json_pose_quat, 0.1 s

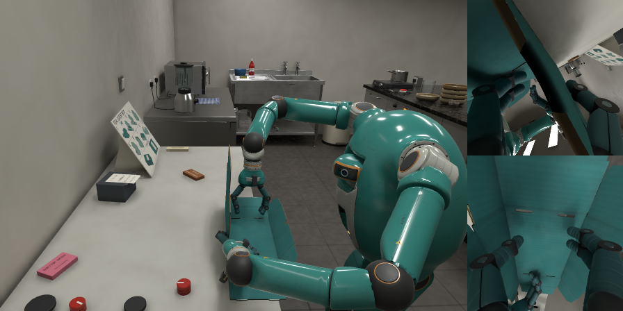R 445 -5 54, 2 16 -99, -97 -22 -6, 69, tips 0 -44 145, 12 42 146, -12 43 146. L 486 175 42, 8 -93 -37, 84 -14 53, 64, tips 0 42 145, 12 -37 147, -12 -41 146. Base. Camera 469 1003 636, 3 -93 -36, -100 -4 2
{"right": {"position": [0.445, -0.005, 0.054], "rotation": [0.070, -0.781, 0.620, 0.042], "gripper": 0.069, "thumb": [0.000, -0.044, 0.145], "index": [0.012, 0.042, 0.146], "middle": [-0.012, 0.043, 0.146]}, "left": {"position": [0.486, 0.175, 0.042], "rotation": [0.508, 0.715, 0.417, -0.240], "gripper": 0.064, "thumb": [0.000, 0.042, 0.145], "index": [0.012, -0.037, 0.147], "middle": [-0.012, -0.041, 0.146]}, "base": [0.000, 0.000, 0.000]}

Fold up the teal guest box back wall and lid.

{"right": {"position": [0.463, -0.053, 0.058], "rotation": [0.128, -0.802, 0.577, 0.086], "gripper": 0.070, "index": [0.012, 0.042, 0.147], "middle": [-0.012, 0.042, 0.147]}, "left": {"position": [0.485, 0.173, 0.028], "rotation": [0.515, 0.715, 0.410, -0.234], "gripper": 0.066, "thumb": [0.000, 0.038, 0.145], "index": [0.012, -0.050, 0.147]}}
